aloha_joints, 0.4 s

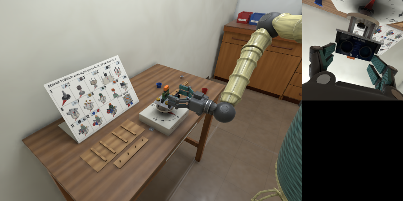R joints 83 31 46 127 -39 90 -58, 636 -2 176, 94 34 1, -34 94 0, 97. Torso joints 838. Base. Camera 137 490 648, 66 -46 -59, -58 -82 0
[1.450, 0.537, 0.807, 2.212, -0.673, 1.565, -1.017, 0.87, 0.838, 0.000, 0.000, 0.000]

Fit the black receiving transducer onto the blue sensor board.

[1.447, 0.541, 0.797, 2.230, -0.684, 1.583, -1.024, 0.95, 0.838, 0.000, 0.000, 0.000]
